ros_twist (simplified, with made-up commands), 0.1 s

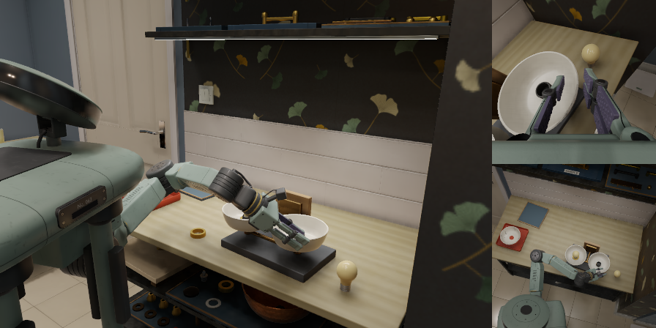R 431 -494 978, 31 -72 -62, -95 -21 -23, 33. Base. Camera -504 -594 1455, 93 24 -29, 26 -97 1

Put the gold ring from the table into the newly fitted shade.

twist: {linear: {x: -0.017, y: 0.144, z: 0.135}, angular: {x: 0.11, y: 0.21, z: 0.17}}
gripper: {position: 0.070}
cmd_vel: {linear: {x: 0.000, y: 0.000}, angular: {z: 0.00}}
